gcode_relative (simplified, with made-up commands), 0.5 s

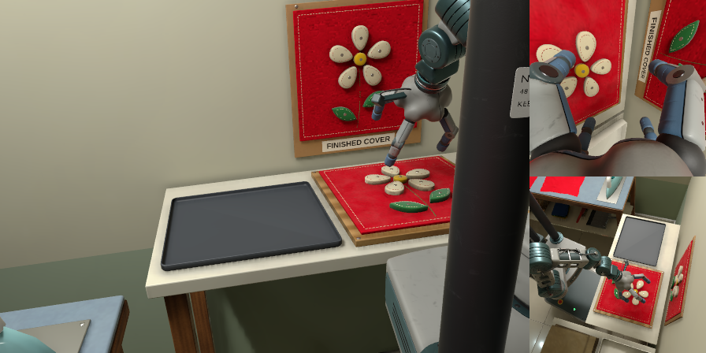R 564 57 123, 64 4 -77, 65 -56 51, 152, tips 0 -95 153, 77 0 157, 0 77 157, -77 0 157. Camera -361 307 409, 92 8 -38, 5 -100 -8

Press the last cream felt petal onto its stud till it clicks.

G91 G1 X-81.1 Y-12.1 Z43.3 A3.9 B0.8 C-1.5 S135.3
M100 (thumb) 0.0 5.0 1.3
